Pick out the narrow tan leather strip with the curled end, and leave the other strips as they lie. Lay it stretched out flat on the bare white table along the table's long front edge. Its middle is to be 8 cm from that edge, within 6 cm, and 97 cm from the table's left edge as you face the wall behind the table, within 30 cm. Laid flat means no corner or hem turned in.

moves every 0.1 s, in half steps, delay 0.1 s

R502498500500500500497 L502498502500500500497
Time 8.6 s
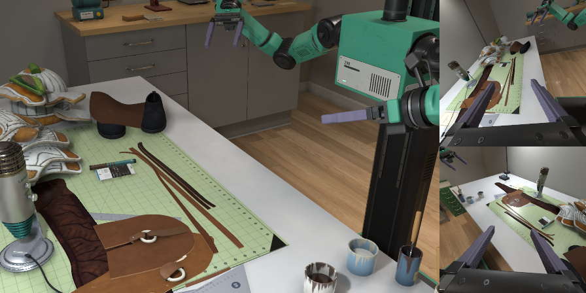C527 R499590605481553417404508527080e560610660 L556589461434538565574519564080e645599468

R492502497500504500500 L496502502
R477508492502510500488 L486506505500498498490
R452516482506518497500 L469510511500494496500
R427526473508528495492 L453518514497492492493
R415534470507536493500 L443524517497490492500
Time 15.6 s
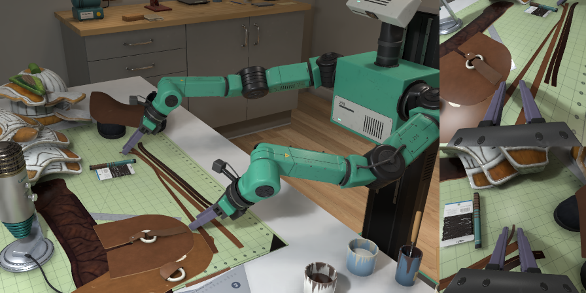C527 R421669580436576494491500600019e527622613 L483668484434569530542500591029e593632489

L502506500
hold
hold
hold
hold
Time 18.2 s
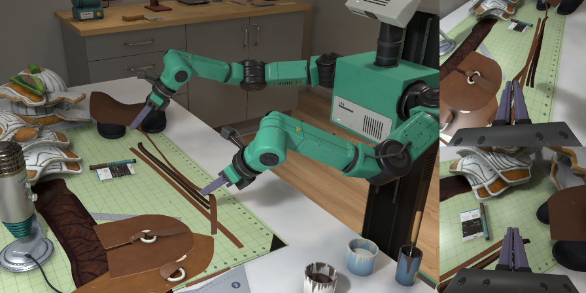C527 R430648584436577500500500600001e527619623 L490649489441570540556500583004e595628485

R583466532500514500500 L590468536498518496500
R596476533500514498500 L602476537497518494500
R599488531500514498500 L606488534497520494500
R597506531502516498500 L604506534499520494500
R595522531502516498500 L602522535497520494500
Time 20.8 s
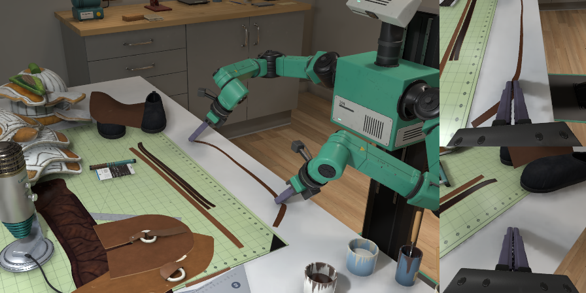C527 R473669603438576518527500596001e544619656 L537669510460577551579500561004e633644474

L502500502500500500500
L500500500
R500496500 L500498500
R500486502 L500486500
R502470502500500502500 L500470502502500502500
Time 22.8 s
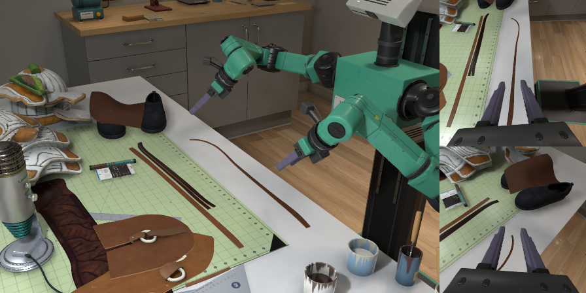C527 R476643604435573518527500596034e544615658 L540644512459574554579500561034e629637471

hold
hold
hold
hold
hold
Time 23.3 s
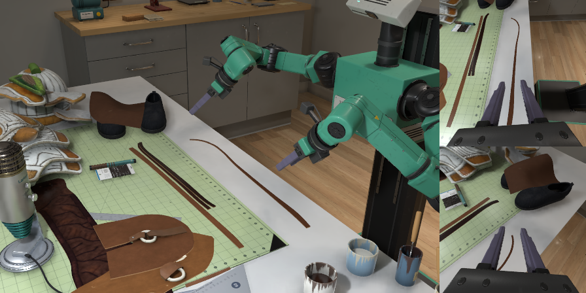C527 R476643604435573518527500596034e544615658 L540644512459574554579500561034e629637471

done
